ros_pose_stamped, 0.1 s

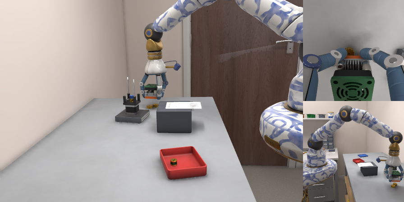R 408 -440 58, -3 0 -100, 89 45 -2, 48, tips 0 -21 148, 18 10 148, -47 27 148. Base. Camera 699 593 322, -24 -94 -26, -97 26 -4
pose: {position: {x: 0.4079, y: -0.4395, z: 0.0581}, orientation: {x: -0.523, y: -0.852, z: 0.005, w: 0.012}}
gripper: {position: 0.0478}
thumb: {thumb_x: 0.0000, thumb_y: -0.0211, thumb_z: 0.1481}
index: {index_x: 0.0181, index_y: 0.0105, index_z: 0.1476}
middle: {middle_x: -0.0467, middle_y: 0.0266, middle_z: 0.1476}
base: {forward: 0.0000, left: 0.0000, turn_left: 0.000}

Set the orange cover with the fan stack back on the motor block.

pose: {position: {x: 0.4090, y: -0.4397, z: 0.0971}, orientation: {x: -0.523, y: -0.852, z: 0.004, w: 0.013}}
gripper: {position: 0.0331}
thumb: {thumb_x: 0.0000, thumb_y: -0.0197, thumb_z: 0.1477}
index: {index_x: 0.0132, index_y: 0.0116, index_z: 0.1464}
middle: {middle_x: -0.0385, middle_y: 0.0223, middle_z: 0.1472}
